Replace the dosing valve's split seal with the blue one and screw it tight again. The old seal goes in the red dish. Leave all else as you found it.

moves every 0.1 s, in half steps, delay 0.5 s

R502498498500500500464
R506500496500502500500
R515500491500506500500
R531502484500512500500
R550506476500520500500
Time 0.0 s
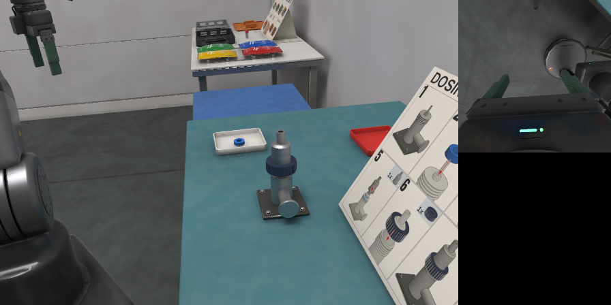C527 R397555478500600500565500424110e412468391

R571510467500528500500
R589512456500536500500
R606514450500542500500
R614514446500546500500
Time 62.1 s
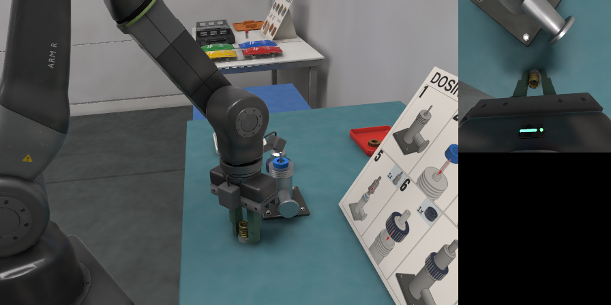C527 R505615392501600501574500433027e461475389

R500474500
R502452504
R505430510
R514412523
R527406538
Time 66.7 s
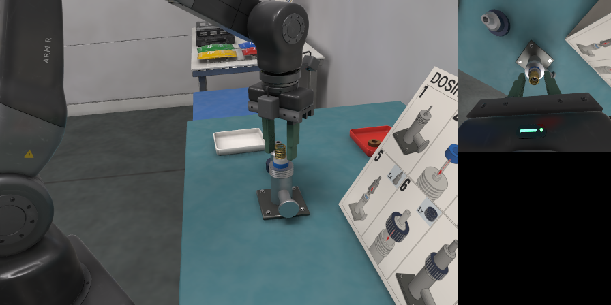C527 R524585418500600500574500433040e453472390

R506532611
R503546592
R501560562
R501558534
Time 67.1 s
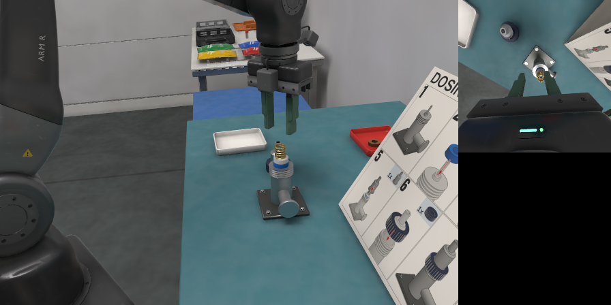C527 R525578429500600500574500433040e454474395

R499544512
R498526502
hold
hold
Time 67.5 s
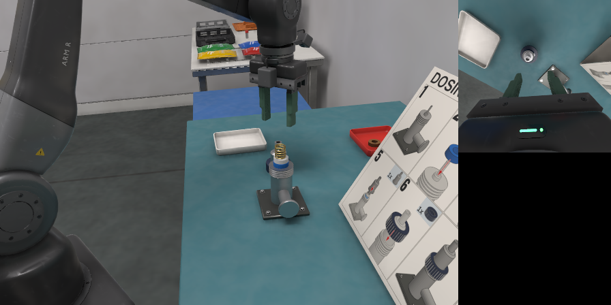C527 R527587450500600500574500433054e460481408

hold
hold
hold
hold
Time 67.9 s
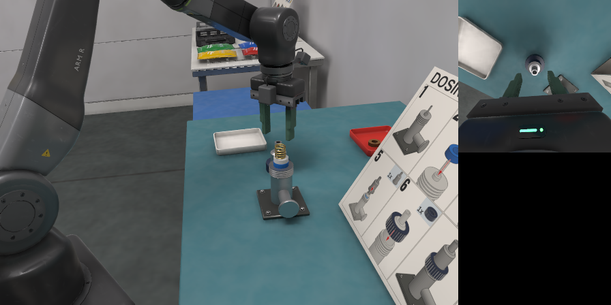C527 R527595453500600500574500433054e463484411

hold
R500514498
R500530498
R500552500
R498562500
R498552498
R498532498500500500472
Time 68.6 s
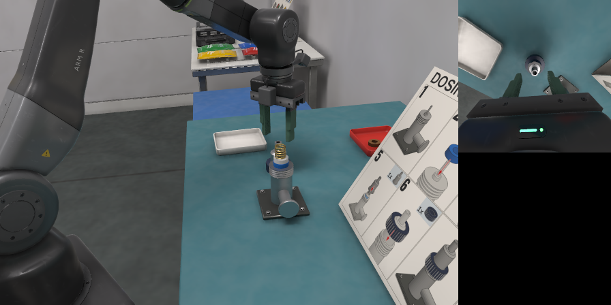C527 R527596453500600500574500433054e463484412

R498514498
hold
hold
R498500500500500500464
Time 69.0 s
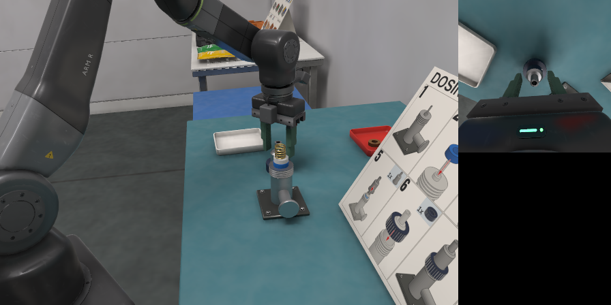C527 R527608453500600500574500433054e467488416

hold
hold
hold
R500486498
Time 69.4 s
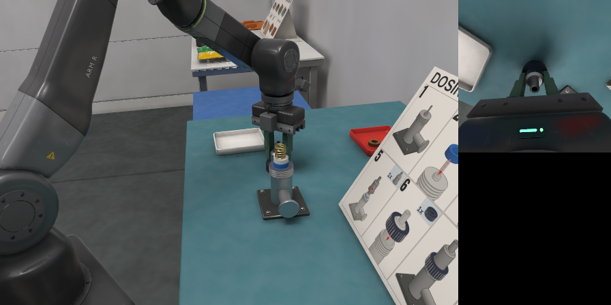C527 R527610453500600500574500433036e468489417

R500470498
R498440494
R497414486
R496394470
R496388452
R495396427
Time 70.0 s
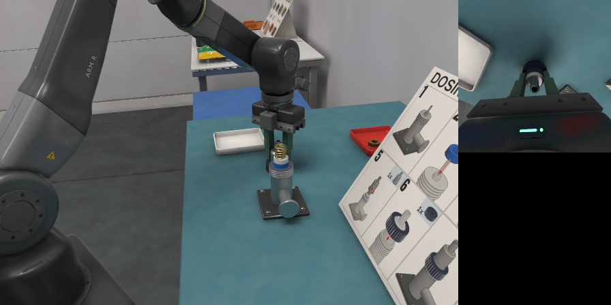C527 R527607453500600500574500433036e467488416

R492408411
R491426399
R492442397
R492466411
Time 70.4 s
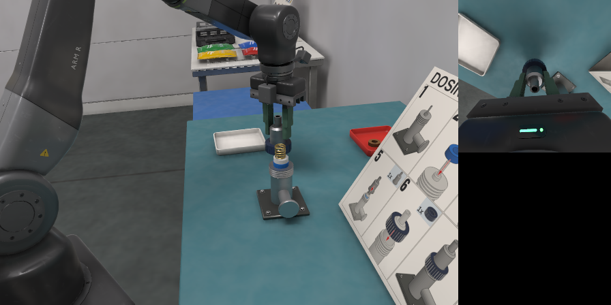C527 R526587447500600500574500433036e459479405

R495488433
R497510462
R497520482
R498516494
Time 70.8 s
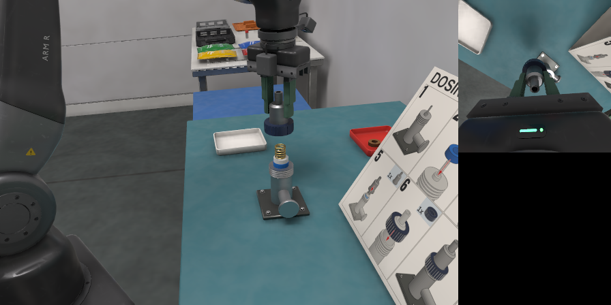C527 R525571427500600501574500433036e450472390

hold
hold
hold
hold
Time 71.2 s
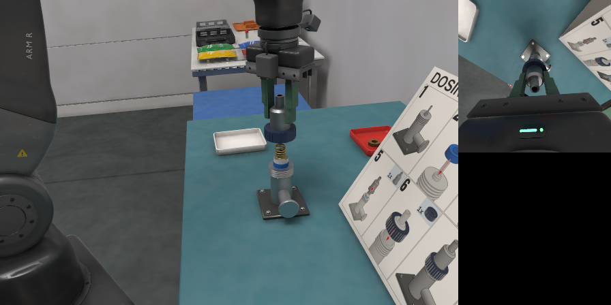C527 R524572418500600500574500433036e448470386

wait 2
R498508500
R498520500
R498534500
R498542500
R498538500
R498528498
